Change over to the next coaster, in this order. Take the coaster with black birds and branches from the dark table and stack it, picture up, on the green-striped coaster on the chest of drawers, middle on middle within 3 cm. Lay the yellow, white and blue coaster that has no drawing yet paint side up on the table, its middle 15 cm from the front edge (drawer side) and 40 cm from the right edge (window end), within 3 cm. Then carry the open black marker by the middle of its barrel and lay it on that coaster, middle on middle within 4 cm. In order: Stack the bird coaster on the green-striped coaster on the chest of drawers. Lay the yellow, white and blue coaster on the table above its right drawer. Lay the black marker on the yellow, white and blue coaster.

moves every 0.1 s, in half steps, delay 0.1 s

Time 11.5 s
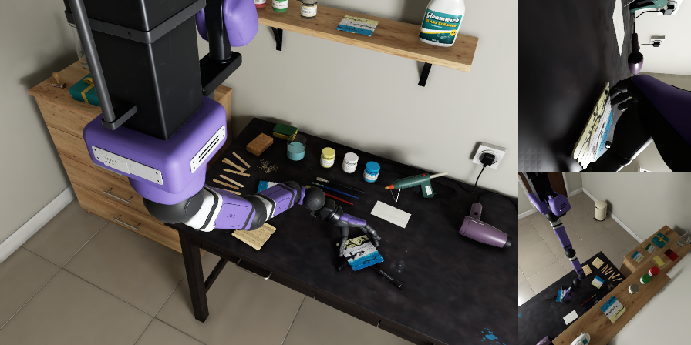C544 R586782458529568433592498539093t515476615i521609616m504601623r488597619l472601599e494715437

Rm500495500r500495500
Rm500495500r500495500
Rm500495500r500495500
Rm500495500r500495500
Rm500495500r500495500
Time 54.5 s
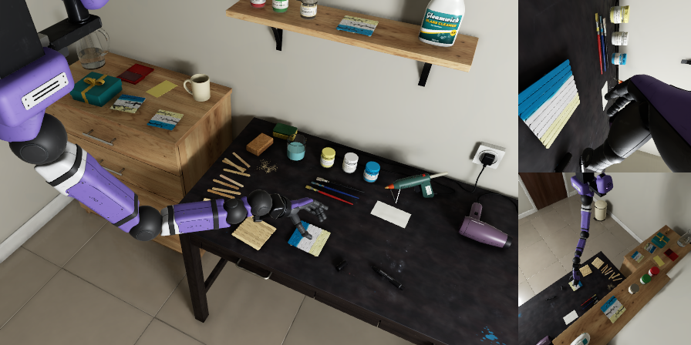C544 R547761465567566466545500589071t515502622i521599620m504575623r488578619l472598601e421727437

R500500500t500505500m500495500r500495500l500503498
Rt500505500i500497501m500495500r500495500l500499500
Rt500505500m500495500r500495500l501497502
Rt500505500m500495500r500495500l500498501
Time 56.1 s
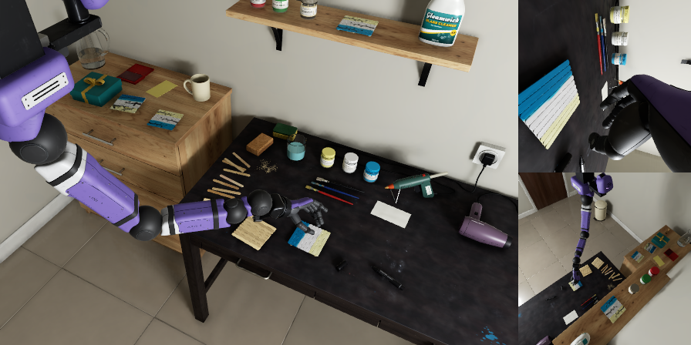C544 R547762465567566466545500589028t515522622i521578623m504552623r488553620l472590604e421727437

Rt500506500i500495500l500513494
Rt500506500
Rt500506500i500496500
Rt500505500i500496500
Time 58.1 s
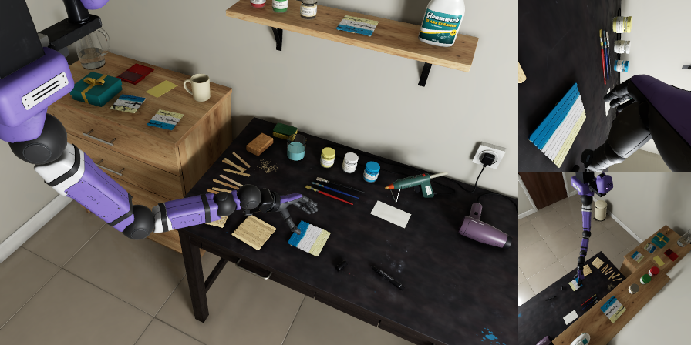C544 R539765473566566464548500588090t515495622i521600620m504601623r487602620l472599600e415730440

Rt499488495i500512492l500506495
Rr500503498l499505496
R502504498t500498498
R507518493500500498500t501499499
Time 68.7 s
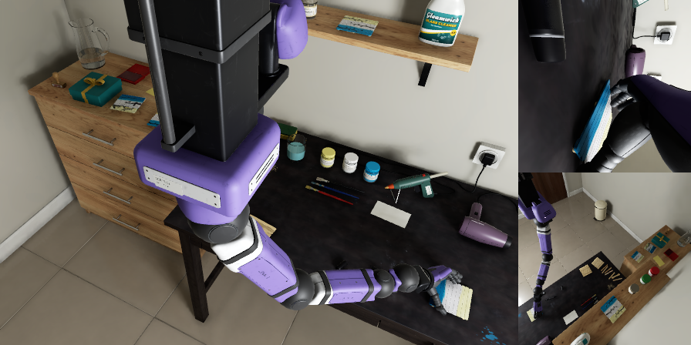C544 R646782416567566467545499589093t515482618i521609615m504598623r488597619l472596601e523727386

R498504500t503496498i500504497m500504500r500504500l500503499
Rt500495498i500504497m500505500r500504500l500503498
Rt499491496i501511492m501519492r500517493l499516488
Rt499492494i501508495m501519491r500515493
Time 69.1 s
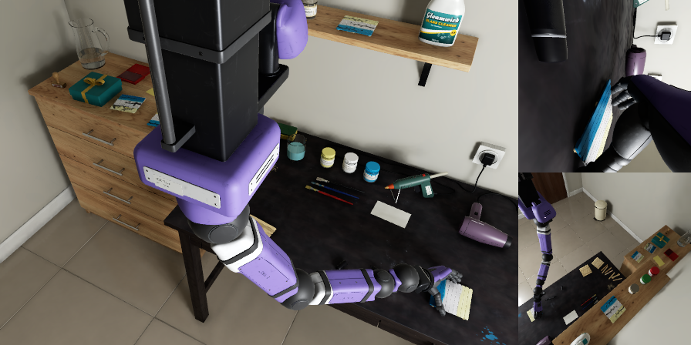C544 R646782416567567466545500589093t516478616i521613612m503602623r488602619l472599600e523727386

Rt500498499i501504498m502518490
Rt503500500i500499501m500507495r500508495l500505496
R500496500m500501499r500505497
R498478500
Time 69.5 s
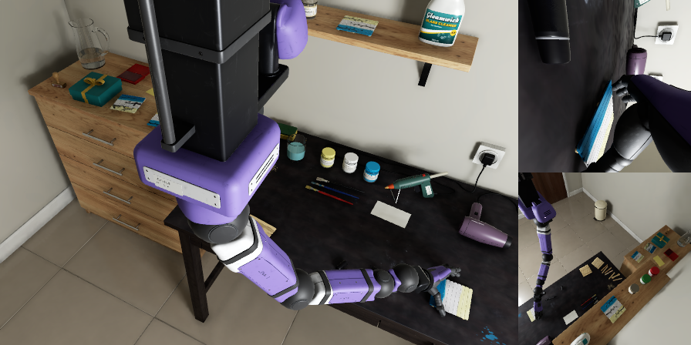C544 R645783416567567466545500589093t514476615i521619609m504621612r488618611l471614589e523727386

R492456503
R483438509
R468430515500502500500
R443446525500510500500
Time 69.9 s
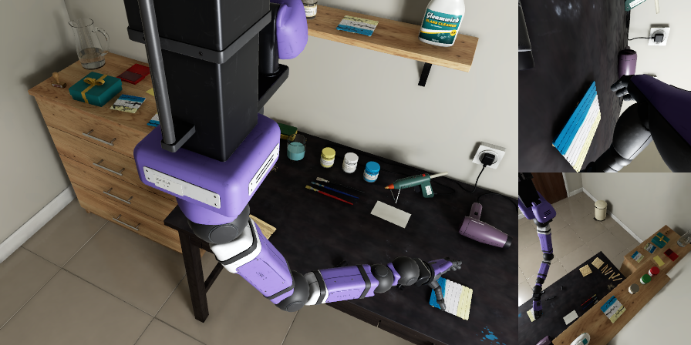C544 R643773417567567466545500589093t515476615i521619609m504620613r487620610l471614588e520729386

R418466534498516500500
R403486543498518500500
R399494543498520498500
R401498541498520498500
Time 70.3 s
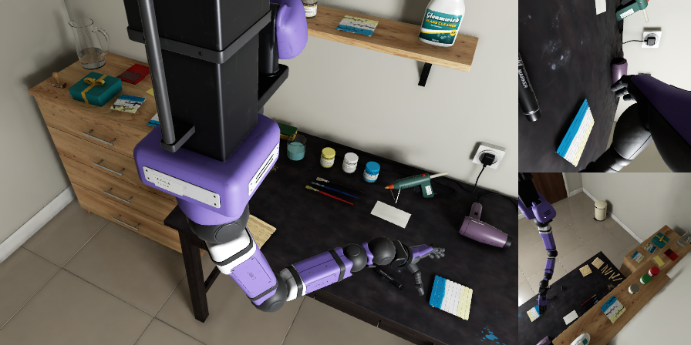C544 R626766424563567460554500584093t515476615i521619609m504620613r487620610l471614588e507733387

R401498541498520498500
R405498540498518498500
R411498538498518498500
R428500531498514498500
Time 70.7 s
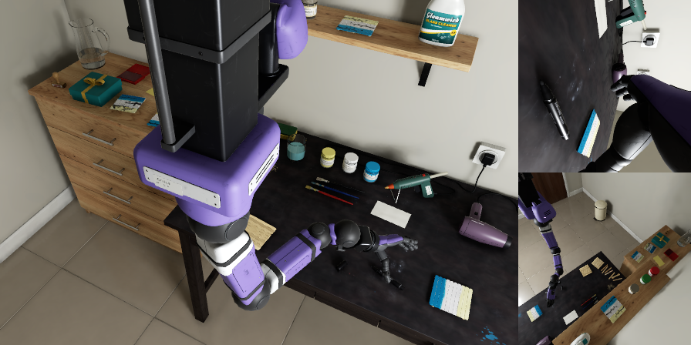C544 R606766432558566452564500576093t515476615i521619609m504620613r487620610l471614588e496735389

R449500522498512500500
R473500512
R491498505
hold
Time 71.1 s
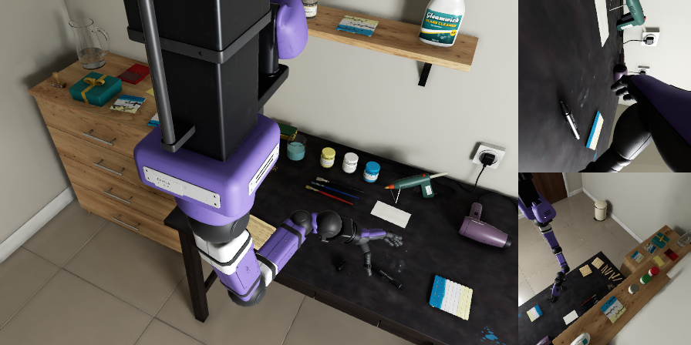C544 R597766436554565447569500572093t515476615i521619609m504620613r487620610l471614588e493735392

hold
hold
Rt500500501i499498502m500494502r500499501
Rt500505503i497493505m499476505r499485506l500496504
Rt500510506i495488508m500440497r500443503l502467515
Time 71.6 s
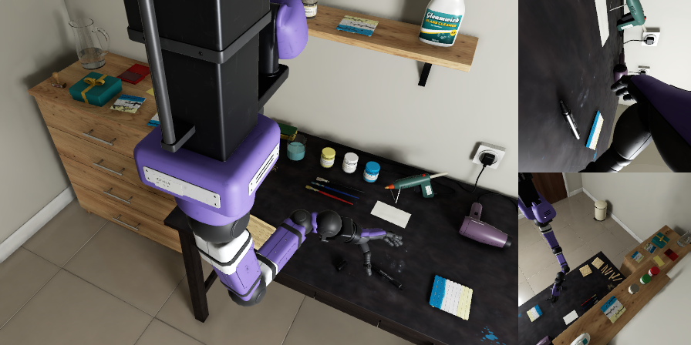C544 R597766436554565447570500572093t515475615i521618610m504619614r487620610l471614588e494735392

Rt500513506i495487507m502430481r502424484l506436507
Rt500511504m503444472r504431464l510427482
Rt503506502i499495502r504462465l509449469
Rr502486479l505479477
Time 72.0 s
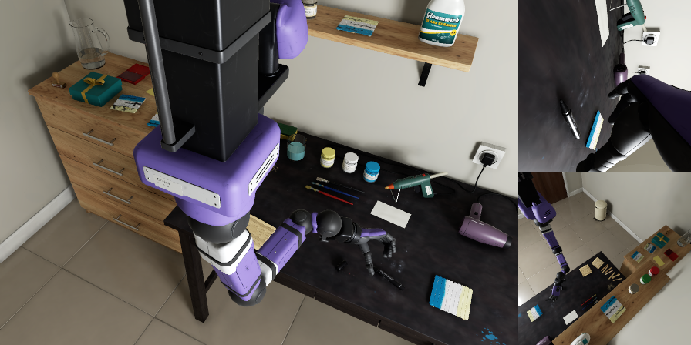C544 R597766436554565447570500572074t515487621i516605618m505548602r489546601l476555599e494735392

Rt499500500m500496493r501497493
R502502500t498505500i500496501r500499496l502498494
R511516492t498512500i500489503
R522530485m500499499l502499496
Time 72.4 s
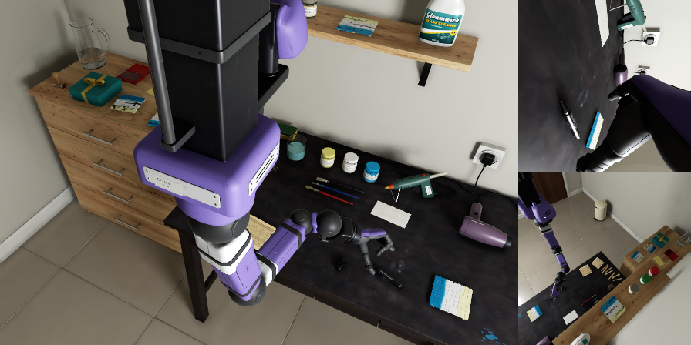C544 R597766436554565447570500572064t516491622i515603619m506537588r491532580l480534575e494735392

R527540478500498498500t500510500
R527542478t500511500i500494502
R521538481t500511500i500493501
R518534487t500509499i500492501
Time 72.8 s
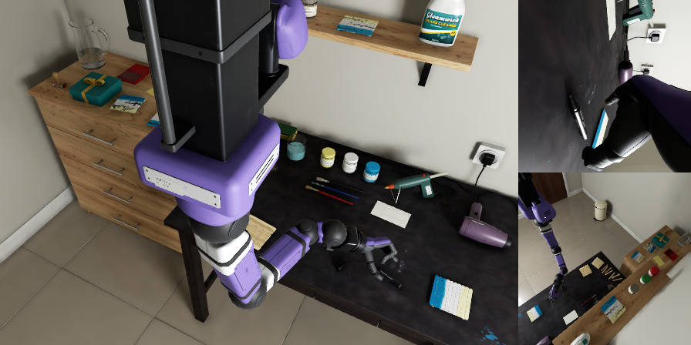C544 R602773432555565447569500572045t516504622i515592622m506536587r491532578l481532571e494735390

R511528494t500506500i500490501
R504526497t499505500i499489501
R500524500t499504500
R500522500t500505500i500496500
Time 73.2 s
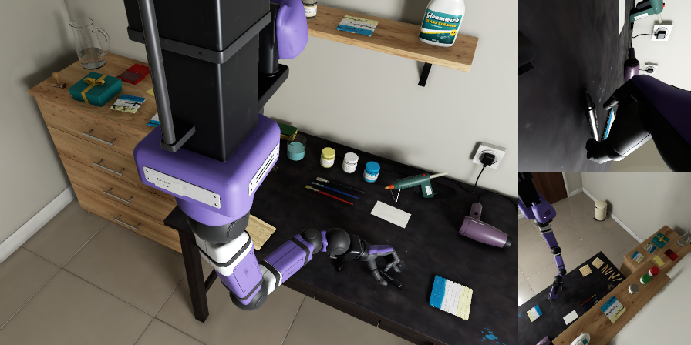C544 R604779430555565447569500572030t515514622i515581623m506536587r491532578l481532571e495735390

R500514500t500505500i500495500
Ri500495500
Rt503510498i502482497m500499498r500499498l501500498
Rt504524493i504470493m500498496r500499496l502499496
